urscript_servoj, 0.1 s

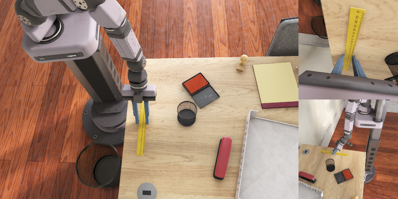R joints -67 57 112 -90 29 -20, 339 313 16, 50 -5 -86, 11 99 0, 31. Torso joints 829. Camera 705 441 986, -43 -9 -90, 3 99 -11
servoj([-1.1622, 1.0033, 1.9626, -1.5652, 0.5023, -0.3511])
rq_move(193)
set_torso([0.829])

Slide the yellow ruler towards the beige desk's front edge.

servoj([-1.2243, 0.9952, 1.9817, -1.5239, 0.5119, -0.3244])
rq_move(207)
